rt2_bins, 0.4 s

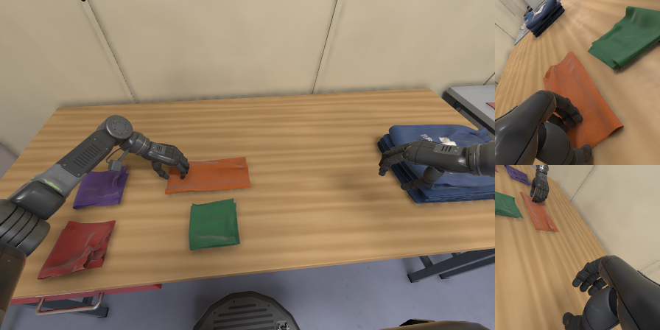R 349 -400 972, 14 12 -98, 75 64 18, 41, tips 14 19 124, 21 75 125, 4 75 126, -13 76 122, -28 78 109. L 532 194 815, 0 -2 -100, 1 100 -2, 36, tips 15 -23 124, 21 -74 126, 4 -73 125, -13 -70 122, -28 -72 110. Base. Head -6 49. Camera 84 -10 1388, 63 -7 -77, -10 -99 0

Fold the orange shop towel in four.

0 128 128 128 128 128 128 146 128 128 128 128 128 128 128 128 128 128 128 128 128 128 128 129 132 127 128 128 128 237 130 109 123 128 139 126 128 134 126 128 130 128 128 131 128 128 128 128 128 128
